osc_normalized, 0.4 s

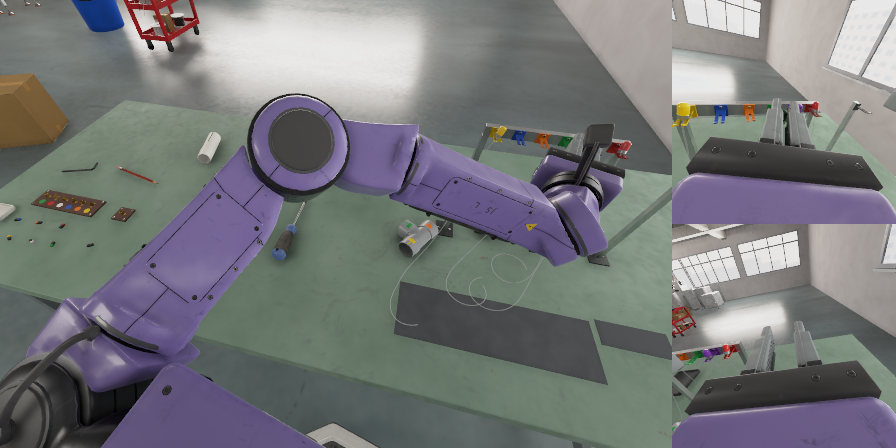R 676 -366 355, 98 18 0, 18 -98 0, 30. L 657 -156 327, 99 -16 0, -16 -99 0, 11. Base. Head 25 50. Camera 120 32 615, 58 27 -77, 42 -91 0

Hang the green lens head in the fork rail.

[0.000, 0.000, 0.000, 0.000, 0.000, 0.000, 0.37, 0.096, 0.020, -0.001, 0.000, 0.000, 0.000, 1.00, 0.000, 0.000, 0.000, 0.000, 0.000]
